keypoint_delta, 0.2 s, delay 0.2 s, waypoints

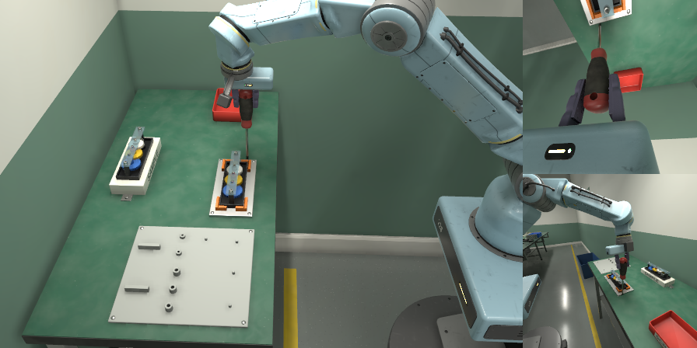R -51 572 934, 1 98 20, -100 0 4, 32. Base. Camera 741, 0 65 76, 100 0 0

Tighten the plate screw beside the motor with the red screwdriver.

R502499528466505447527504444 B500500500
